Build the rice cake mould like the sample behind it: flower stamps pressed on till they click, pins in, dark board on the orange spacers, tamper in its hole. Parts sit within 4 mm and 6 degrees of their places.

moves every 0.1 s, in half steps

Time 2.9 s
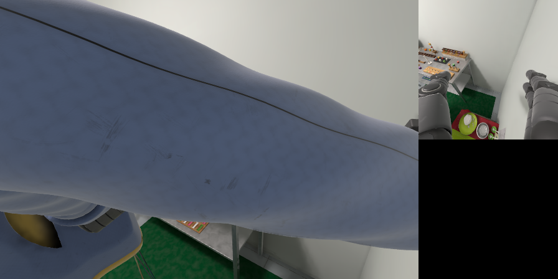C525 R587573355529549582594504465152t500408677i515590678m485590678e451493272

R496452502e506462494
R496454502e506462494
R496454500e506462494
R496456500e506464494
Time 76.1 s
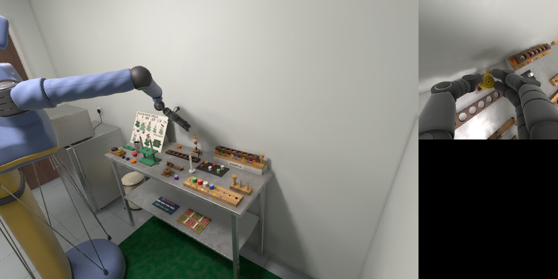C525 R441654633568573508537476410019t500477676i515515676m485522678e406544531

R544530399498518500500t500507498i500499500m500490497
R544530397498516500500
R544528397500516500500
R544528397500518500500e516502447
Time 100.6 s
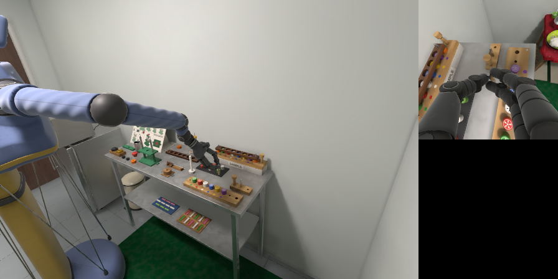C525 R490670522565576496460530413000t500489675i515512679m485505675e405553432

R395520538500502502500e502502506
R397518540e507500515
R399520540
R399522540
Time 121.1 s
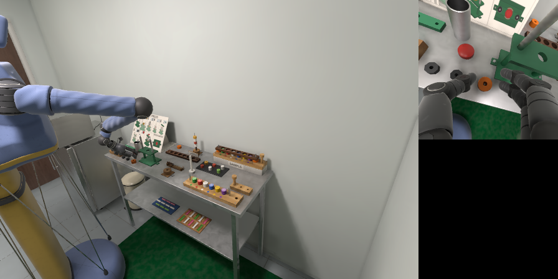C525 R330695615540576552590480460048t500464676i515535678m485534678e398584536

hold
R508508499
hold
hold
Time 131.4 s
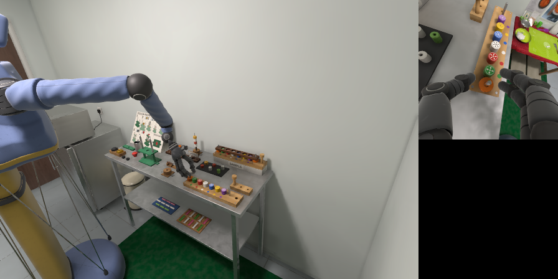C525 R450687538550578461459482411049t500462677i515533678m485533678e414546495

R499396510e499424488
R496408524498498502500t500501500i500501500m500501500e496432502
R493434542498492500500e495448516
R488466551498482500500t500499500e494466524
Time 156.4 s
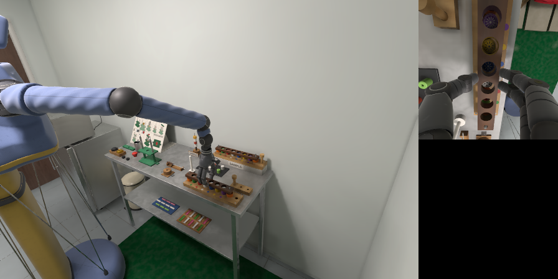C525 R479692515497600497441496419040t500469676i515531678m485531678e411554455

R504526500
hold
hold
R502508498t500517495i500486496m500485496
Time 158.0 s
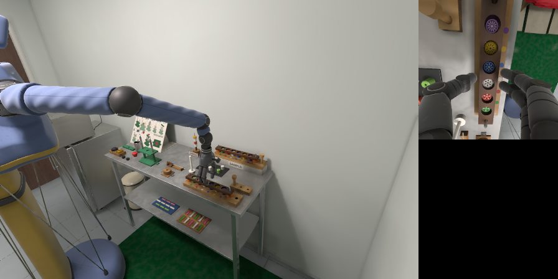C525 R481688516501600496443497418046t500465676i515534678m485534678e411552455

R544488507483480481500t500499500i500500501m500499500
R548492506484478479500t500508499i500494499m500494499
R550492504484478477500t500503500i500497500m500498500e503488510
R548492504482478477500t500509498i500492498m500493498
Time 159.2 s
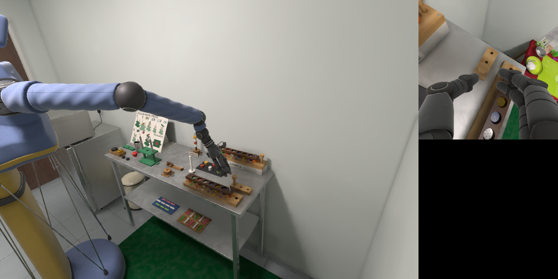C525 R510678519553581474483481403037t500470677i515529678m485529678e413551464

R536502501485482481500e499510488
R528504502489484483500e498510478
R522512500493488487500e498510480
R520516500497492492500e497510490
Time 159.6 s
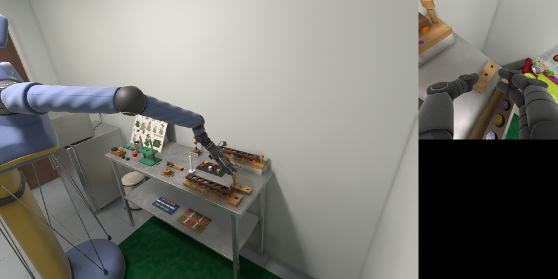C525 R516677519565572475491474404037t500470677i515530678m485529678e413555463

R516516501498496494500e498504494
R512514501e500496496
R508510501500498498500e501492492
R506508500
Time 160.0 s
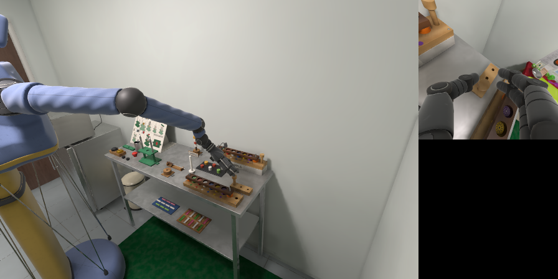C525 R518679519567570475492474404037t500470677i515530678m485529678e413556464

hold
R502506498
hold
hold
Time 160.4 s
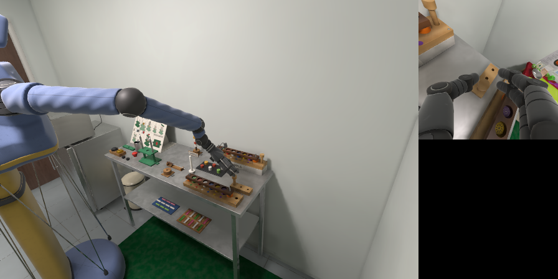C525 R518679519568570476492474404037t500470677i515530678m485529678e413556463

hold
hold
hold
R504508500
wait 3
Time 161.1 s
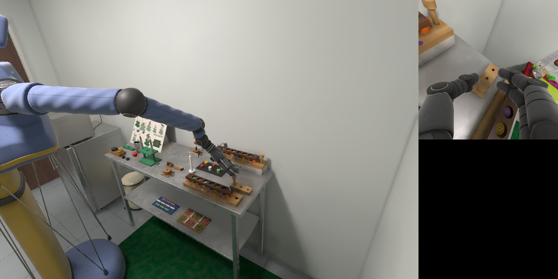C525 R518680519568570476492474404037t500470677i515530678m485529678e413557464

R502522500498498500500
R502538500t500504500i500495500m500496500
R504544500t500511500i500489500m500489500
R504538500t500503499i500497499m500498499
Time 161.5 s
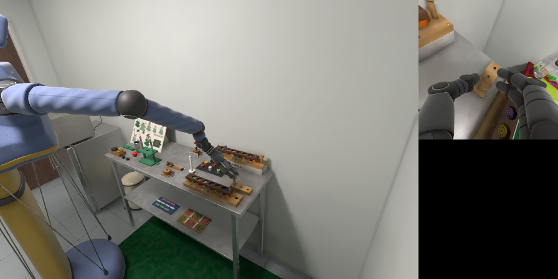C525 R518685519568569475493473404029t500474677i515525678m485526678e413560466

R504528498t500502500i500497500m500498500
R502520498t500501500i500499500m500499500
Rt500506499i500495499m500495499
Rt500508497i500493498m500493498
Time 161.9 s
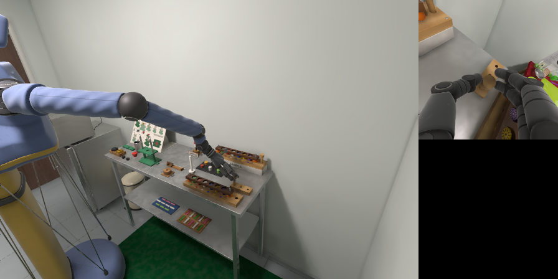C525 R518688519568569475493473404023t500477676i515522678m485523678e412562467

Rt500509497i500493498m500492498
Rt500507498i500496499
R504502500
R504484500i500499500m500491498
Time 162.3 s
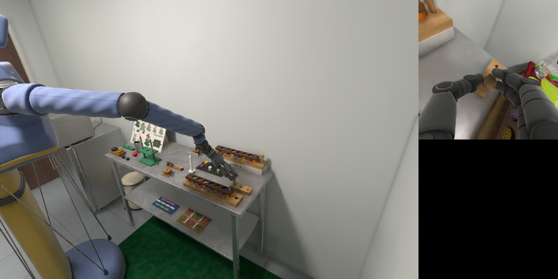C525 R518688519568569476493473404018t500480676i515516676m485524678e413561467

R504460496m500490497
R504440478t500506498i500499500
R501430458
R501438432
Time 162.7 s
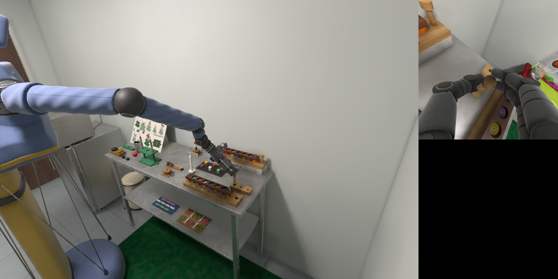C525 R518676515568569476493473404017t500479676i515515676m485523678e412554458

R503454414500502500500
R504486400
R504512400500502502500e473506410
R504536420e477520428
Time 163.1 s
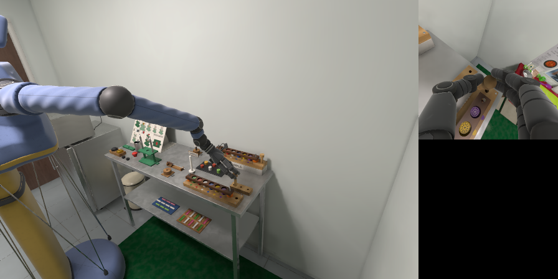C525 R518670495568569475492473404017t500479676i515515676m485523678e408551441

R504548446e485518457
R504546476
R503536492
R502524500
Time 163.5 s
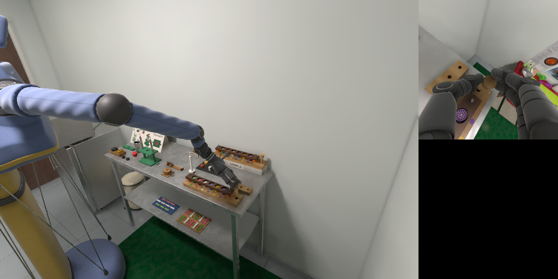C525 R518678488567570475492473404017t500479676i515515676m485523678e406555437

R502516500
R502512498
R502510498
hold
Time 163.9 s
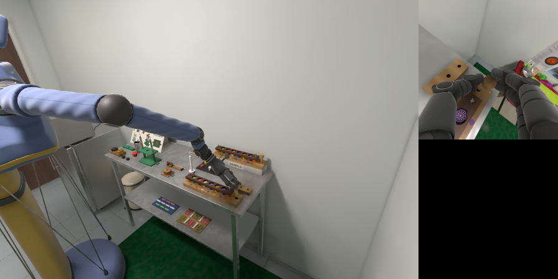C525 R518680488567569475492473404017t500479676i515515676m485523678e406556437

hold
R504508500
hold
hold
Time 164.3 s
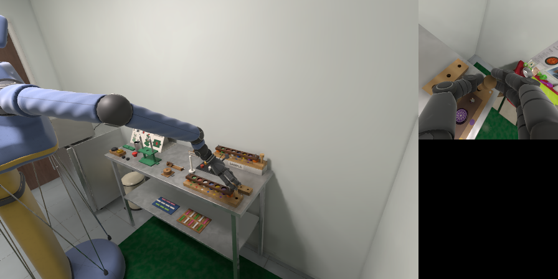C525 R518680488567569475492473404017t500479676i515515676m485523678e407556438

hold
R502510502498500500500
R504512504496500502500
R504514506496500504500
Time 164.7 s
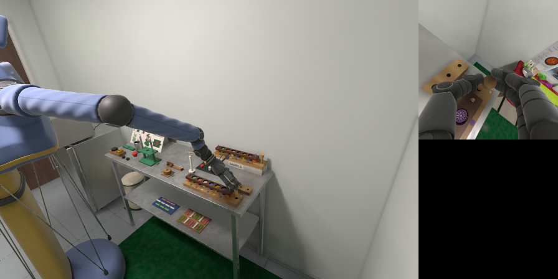C525 R518681489567569474492472404017t500479676i515515676m485523678e407557439

R506514504496502504500
R504516502496502502500
R504516502
R504516500
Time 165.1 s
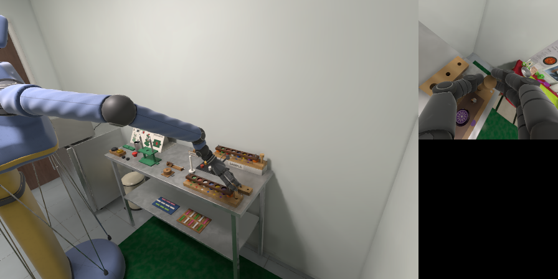C525 R518683489566570471492469405017t500479676i515515676m485523678e408558443

R504518498
R502524498
R502528500
R504526500
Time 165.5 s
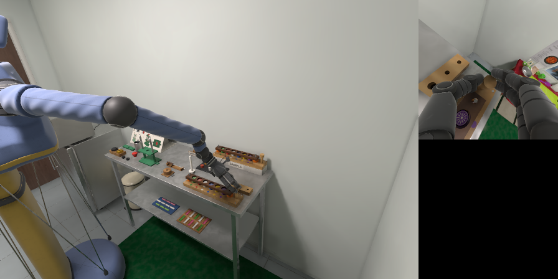C525 R518687489566570471492469405017t500479676i515515676m485523678e408560444

R504520500
hold
R502508500
hold
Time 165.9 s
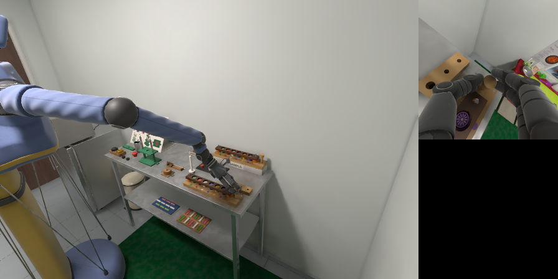C525 R518689489566570471492469405017t500479676i515515676m485523678e408561445

hold
Rt500503500m500495499
Rt500501500m500499500
Rt500499500i500502500m500502500
Rt500497499i500503500m500503499
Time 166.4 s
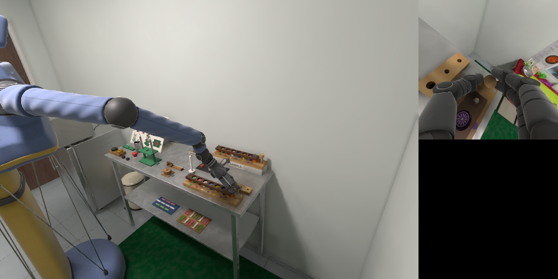C525 R518689489566570471492469405019t500479676i515515676m485525679e408561445

Rt500496499i500505500m500504499
Rt500494500i500508501m500504500
Ri500509501m500502500
Ri500507501
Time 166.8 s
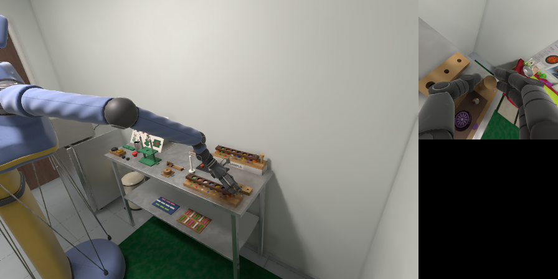C525 R518689489566570471492469405030t500473676i515522677m485528678e408561445

R502492498t500498501i500505501m500499500
R500468498
R484446495t500490500i500510500m500508500
R459434487500500502500t500483500i500518500m500517500
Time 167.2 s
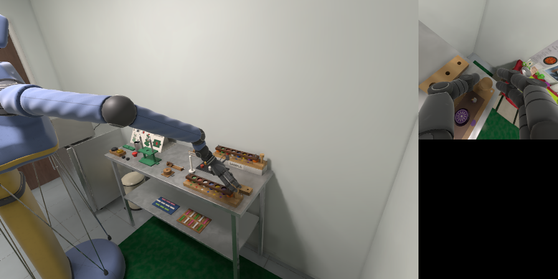C525 R517682489566570472492469405037t500469677i515528678m485529678e407557441

R434434477t500481500i500520500m500519500
R416442471e466458415
R410452469e464468415
R412458471e464472423
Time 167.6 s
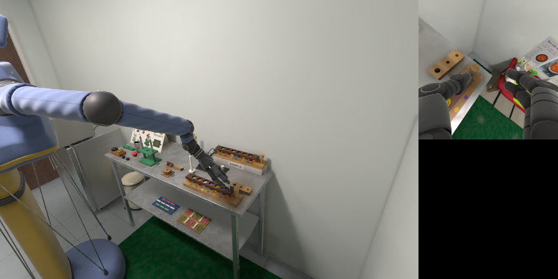C525 R500668484566570472492469405073t500451677i515547678m485547678e401549424

R428468476
R449478482
R471492490
hold
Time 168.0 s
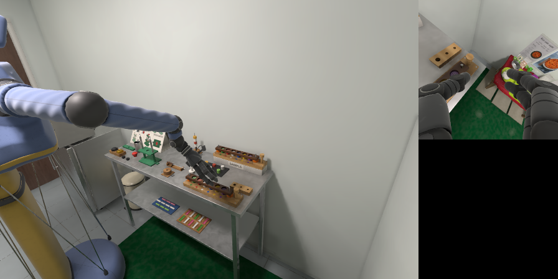C525 R488661480566569472492469405075t500451677i515548678m485548678e396547414

hold
R504504500
hold
R502504498
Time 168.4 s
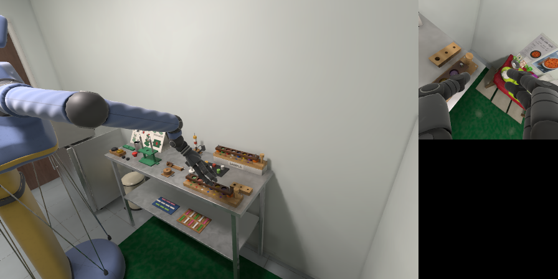C525 R487661479566570472492469405075t500451677i515548678m485548678e396547414

hold
hold
hold
hold
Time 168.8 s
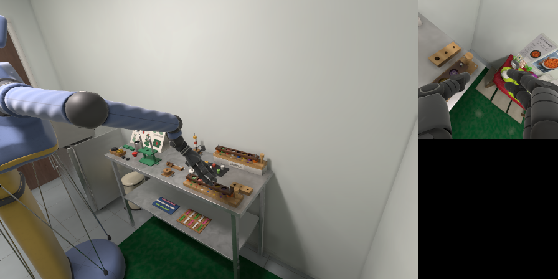C525 R487661479566570472492469405075t500451677i515548678m485548678e396547414

hold
hold
hold
hold
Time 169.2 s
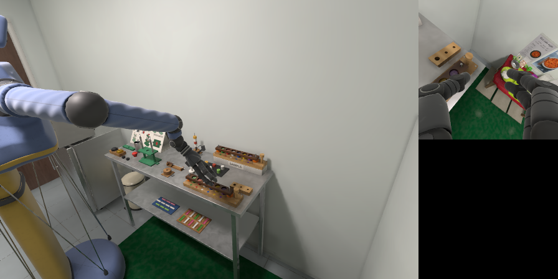C525 R487661479566570472492469405075t500451677i515548678m485548678e396547414

done
